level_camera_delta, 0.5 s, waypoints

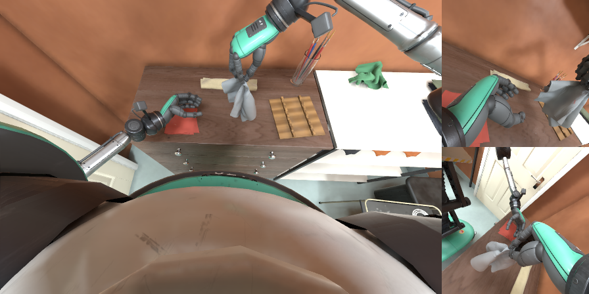R 61 310 339, 0 100 1, -99 0 -16, 0, tips 15 37 124, 21 50 125, 4 48 125, -12 47 122, -27 49 109. L -84 444 343, 95 29 10, 10 0 -99, 44, tips 15 -17 124, 21 -76 126, 4 -77 126, -12 -77 121, -28 -79 109. Base. Head 6 66. Camera 721, 0 92 38, 100 0 0

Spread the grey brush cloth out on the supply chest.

R504499496500480499500t502510497i499493498m501499499r500501500l500501500 L500500500500500500501t500500500l500500500
